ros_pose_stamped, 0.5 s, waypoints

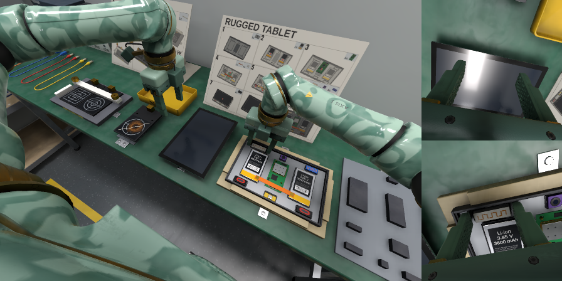R 518 53 832, 0 -1 -100, 1 -100 1, 53. L 455 321 934, 0 0 -100, 100 1 0, 66. Base. Camera 175 36 1264, 53 29 -80, 49 -87 0
right_pose: {position: {x: 0.5183, y: 0.0534, z: 0.8324}, orientation: {x: 1.000, y: 0.006, z: 0.002, w: 0.003}}
right_gripper: {position: 0.0528}
left_pose: {position: {x: 0.4547, y: 0.3205, z: 0.9338}, orientation: {x: 0.704, y: 0.710, z: -0.002, w: 0.000}}
left_gripper: {position: 0.0658}
base: {forward: 0.0000, left: 0.0000, turn_left: 0.000}

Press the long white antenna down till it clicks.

right_pose: {position: {x: 0.5183, y: 0.0230, z: 0.8337}, orientation: {x: 1.000, y: 0.006, z: 0.002, w: 0.004}}
left_pose: {position: {x: 0.4545, y: 0.3204, z: 0.9340}, orientation: {x: 0.704, y: 0.710, z: -0.001, w: 0.000}}
base: {forward: 0.0001, left: -0.0001, turn_left: 0.000}
